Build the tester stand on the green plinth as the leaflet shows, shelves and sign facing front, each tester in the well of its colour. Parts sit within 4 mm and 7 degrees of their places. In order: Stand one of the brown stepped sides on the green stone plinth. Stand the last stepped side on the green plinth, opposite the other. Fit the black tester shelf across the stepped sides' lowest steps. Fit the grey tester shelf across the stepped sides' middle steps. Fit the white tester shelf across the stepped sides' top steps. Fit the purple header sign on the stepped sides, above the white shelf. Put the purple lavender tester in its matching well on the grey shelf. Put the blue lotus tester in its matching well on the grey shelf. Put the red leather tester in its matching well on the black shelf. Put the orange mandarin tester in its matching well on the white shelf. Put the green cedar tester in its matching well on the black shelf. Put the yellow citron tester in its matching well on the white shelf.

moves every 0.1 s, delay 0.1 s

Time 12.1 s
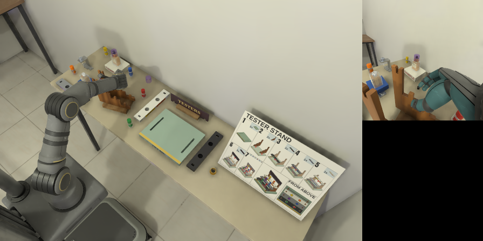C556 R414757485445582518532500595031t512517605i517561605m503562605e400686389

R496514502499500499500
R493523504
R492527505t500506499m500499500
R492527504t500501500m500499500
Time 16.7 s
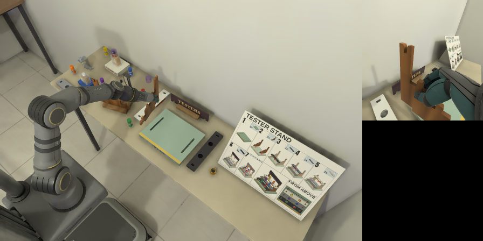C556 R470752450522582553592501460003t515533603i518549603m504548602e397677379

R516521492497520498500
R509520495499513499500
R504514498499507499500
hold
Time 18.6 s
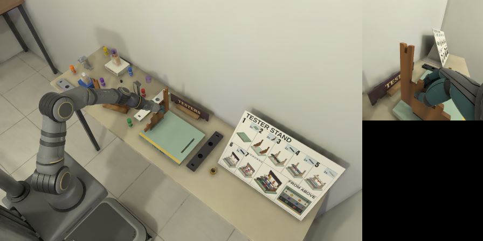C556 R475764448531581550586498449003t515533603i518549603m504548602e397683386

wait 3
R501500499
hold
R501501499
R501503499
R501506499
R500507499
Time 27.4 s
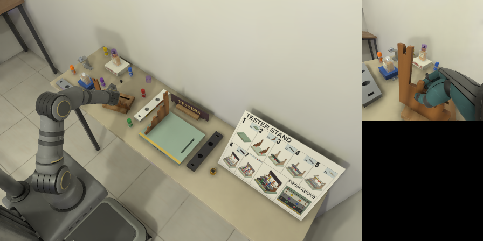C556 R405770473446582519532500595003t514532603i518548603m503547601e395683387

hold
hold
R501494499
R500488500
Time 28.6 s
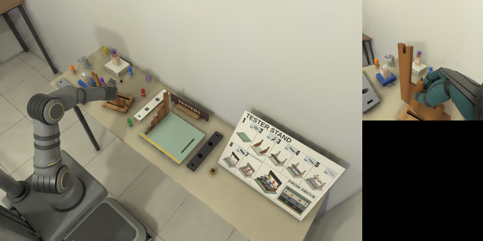C556 R410756469449583524540498591003t514532603i518548603m505547601e393674375

R547468460503514495500
R550469458504515495500
R553473458504516495500
R553476459504517495500
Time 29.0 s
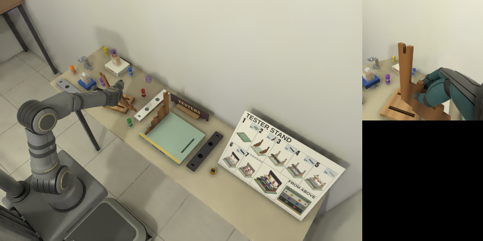C556 R426746456459584535555492583003t514532603i518548603m505547601e393668362

R555480459504519496500
R555483460504520497500
R556487461505521498500
R557490463505522498500
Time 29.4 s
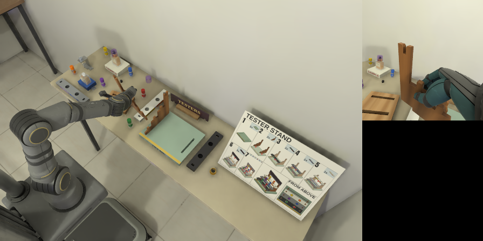C556 R445739443472584547571485569003t514532603i518548603m505547601e393666352

R557494465504524499500
R557497467504525500500
R557501469504526502500
R557505471504527503500
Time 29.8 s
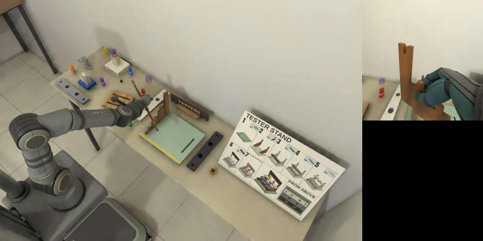C556 R464737432487581557587481546003t514532603i518548603m505547601e395666352

R556508473503529504500e508505521
R555511476502530505500
R554513480502531506500
R553516482501531506500
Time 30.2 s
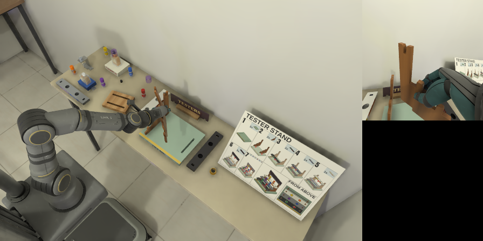C556 R486740422505579562599486510003t514532603i518548603m505546601e398668360

R552519485500532507500
R550522488500533507500
R548524491499533506500
R543526494499532506500
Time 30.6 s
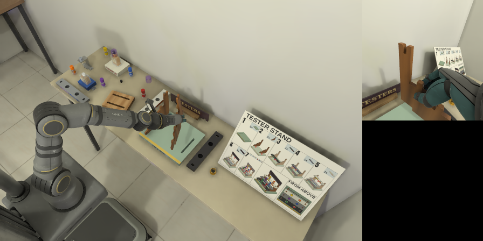C556 R501746418519579558597493477003t514532603i518548603m505546601e406674369

R534527496499529505500
R526527498499525504500e522525523
R516524500499519502500e515522520
R509519501500514501500e509517516
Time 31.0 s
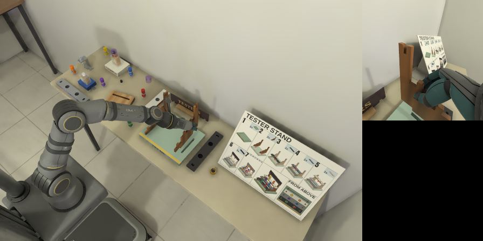C556 R513756416532582548585498447003t514532603i518548603m505546601e414682376

R504512501500508500500
hold
hold
R500500499
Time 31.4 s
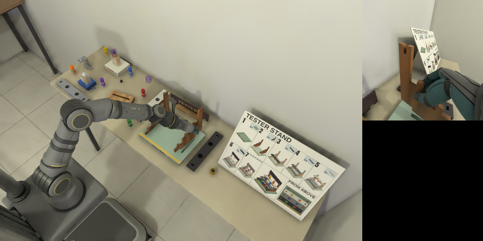C556 R515760416536582545580498439003t514532603i518548603m505546601e415684379

hold
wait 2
R501502500501498501500
R501504499501495501500
R501506499501492502500
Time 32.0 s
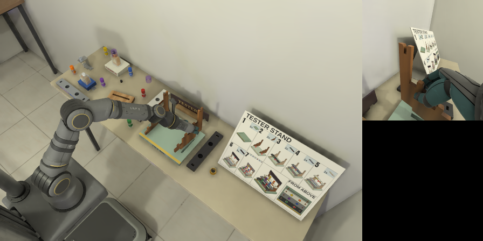C556 R515760416535582545580499440003t514532603i518548603m505546601e415684379

R501507499501491501500
R501509499502493501500
R500511500501495501500
R500509500
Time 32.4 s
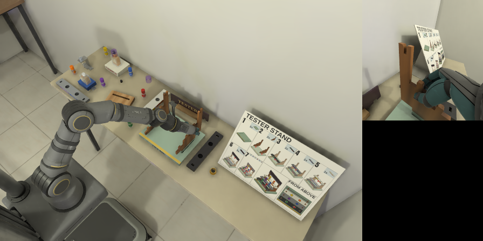C556 R515763416530582550585501448003t514532603i518548603m505546601e417685378

hold
hold
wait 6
R500501500
R501503500501500500500
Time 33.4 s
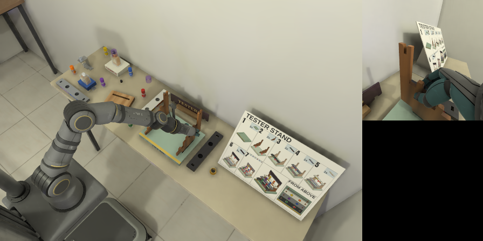C556 R515765416529582550586501449003t514532603i518548603m505546601e417685378

R501505500
R500507500
R500507500
R500507499
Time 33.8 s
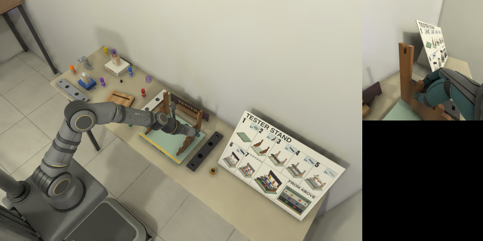C556 R515767416528581551586502449003t514532603i518548603m505546601e417687380

R500507499
R500507500
R500507500
R500506500
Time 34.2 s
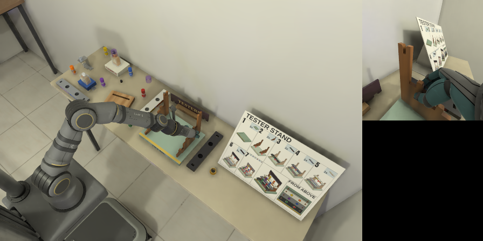C556 R515769416529581551586502449003t514532603i518547603m505546601e417688382

R500504500
hold
hold
Rt501515494
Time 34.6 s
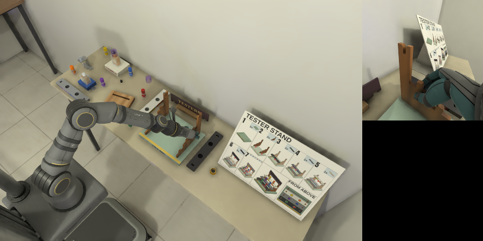C556 R515770416529581551586502449004t515531604i519548603m505547601e417689383

Rt500507498i500496499m500497499
Rt500499500i500501500m500501500
hold
Rt500499500i500502500m500502500
Rt500498500i500502500m500502500
Rt500497500i500503500m500503500
hold
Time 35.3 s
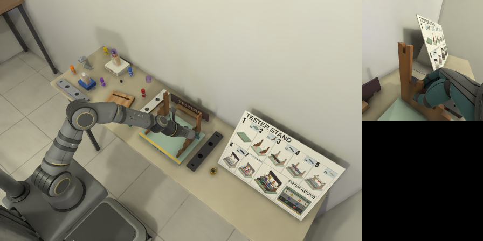C556 R515771416529581551586502449009t515528604i519551603m505549601e417689383

Rt499495500i500503501m500503502
Rt499495501i500503502m499504503
Ri499503502m499504504
Rt499497500i499503501m499504502
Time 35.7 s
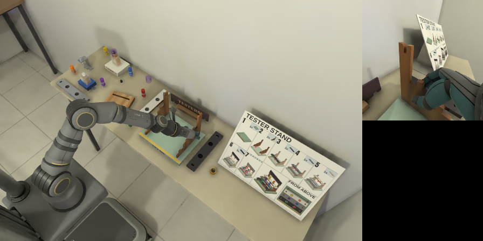C556 R515771416529581551586502449018t514523604i518554605m504553604e417689383

hold
Rt499499500
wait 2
R499495497t500496500i500504500m500505500
R498488495t500491500i500510501m500510501
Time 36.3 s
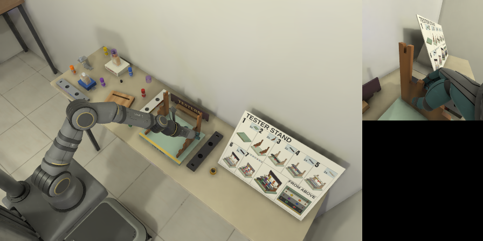C556 R515770416529581551586502449023t513521605i518557605m504557605e417689383

R496481492t500486500i500515501m500515501
R495477491t500483500i500517500m500517500
R495474489m500512500
R496474487499500500500
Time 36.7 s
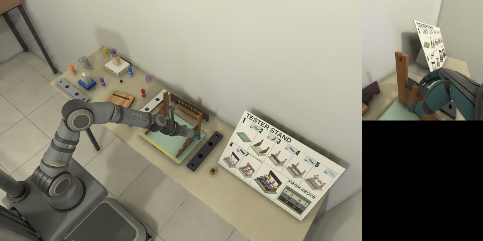C556 R513763413529581551586502449057t513505605i518574605m503574605e415683378

R499479481498502501500
R503487475497504502500
R512497467496507503500
R519507464495508504500
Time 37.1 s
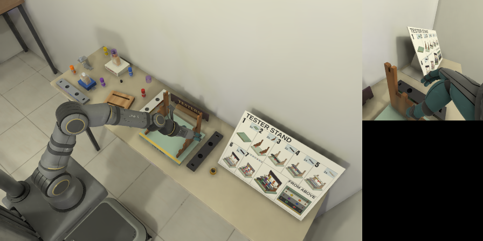C556 R515758404530584546583501444062t513502604i518576605m503576605e415679371

R526519469494508504500
R529530479493507505500
R526537493492505504500
R521540502493502504500e529532510
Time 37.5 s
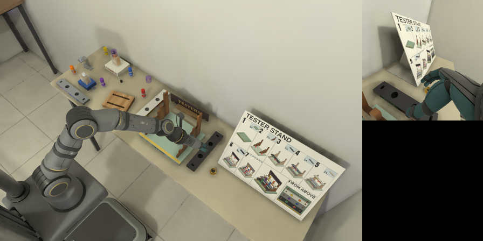C556 R523767397528588538579501439062t513502604i518577605m503576605e424685371

R513535506494501503500e521528510
R508528506e514521508
R504517504e507513506
hold
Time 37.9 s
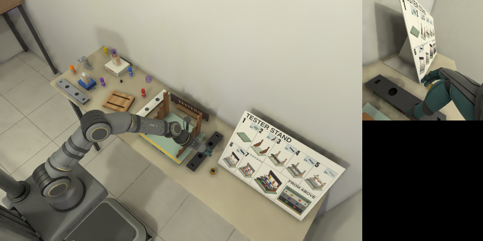C556 R526777399526591533578500438062t513502604i518576605m503576605e430693374

R500502501
hold
hold
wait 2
R501507501t500503500i500497500m500499500
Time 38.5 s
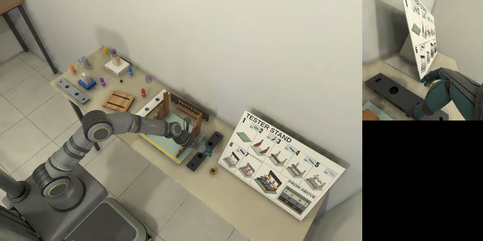C556 R526778399526591533578500438062t513502604i518576605m503576605e430694375

R502515502t500508501i500494501m500497500
R503523504t500503500i500497500m500499500
R503527504t500499500i500501500
R503527504
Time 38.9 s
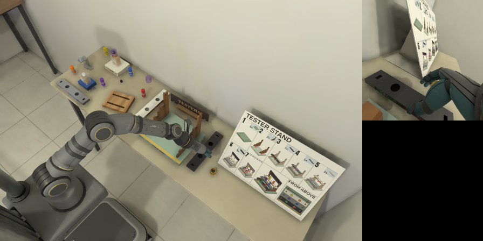C556 R527784400526591533578500438056t513506605i518573605m503575605e432698377

R503524504t500498500
R502515503
hold
R500502500
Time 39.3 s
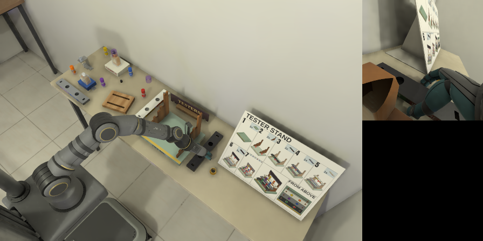C556 R528790401526591533578500438059t513504605i518575605m503575605e433703379

hold
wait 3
Rt500504500i500495500m500495500
hold
Ri500495500
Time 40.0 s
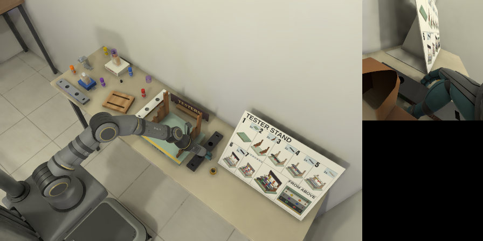C556 R528790401527591533578500438056t513505605i518573605m504574605e433703379

Rt500503500i500495500m499495500
Rt500503500i500495500m499495500
Rt500503500i500495500
Rt500503500i500498500m500495500
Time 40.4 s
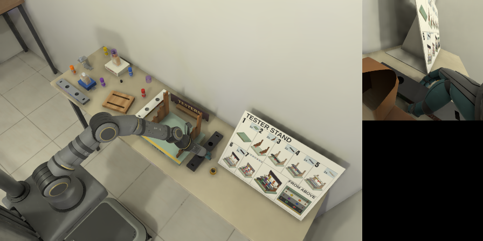C556 R528790401527591533578500438047t513509605i518567605m504569605e433703379

Rt500504500i500501500m500495500
Rt500499500m500495500
Rm500495500
Rt500506500i500496500m500499500
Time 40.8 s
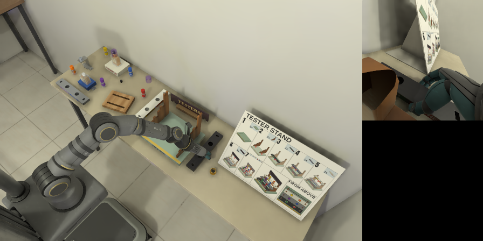C556 R528790401527591533578500438045t513509605i518567605m504566605e433703379

Rt501518497i500489498m500496499
Rt502528494i500483497m500493498
Rt502528493i499483496m500492498
Rt502528493i499481496m500489498
hold
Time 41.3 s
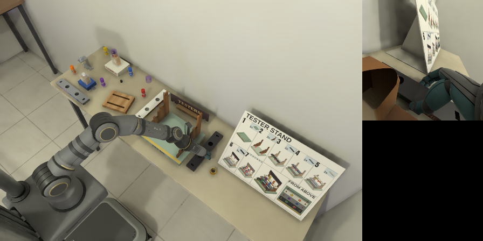C556 R528790401527591533578500438040t513512605i517565605m504565605e433703379

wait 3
R500495501
R500489501
R501482500t502525494i500483497m500491498
R501476499t501520496i500487498m500493498
R502470498500498500500
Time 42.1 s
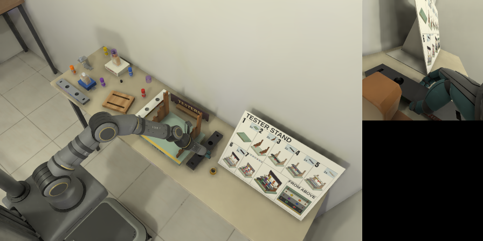C556 R528787401526591533578500438040t513512605i518565605m504565605e432700378

R503464498499495500500t502523495i500485497m500491498
R504454496499492501500t502526494i500483496
R505444495498490501500t503528493i499481496m500490498
R505435495498489502500
